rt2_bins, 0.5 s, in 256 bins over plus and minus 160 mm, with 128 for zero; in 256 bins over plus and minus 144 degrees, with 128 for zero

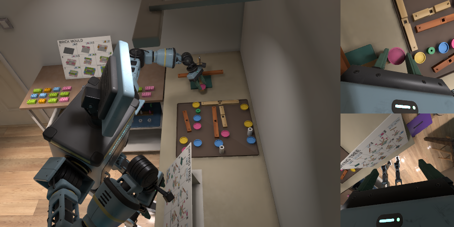R 431 -199 403, 0 0 -100, 0 -100 0, 110. L 290 698 101, 47 -9 -88, -17 -99 0, 46. Base. Camera 727 -471 1274, -35 56 -75, 91 39 -12

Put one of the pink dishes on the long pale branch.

0 128 128 128 128 128 128 0 128 128 133 128 128 128 111 128 128 128
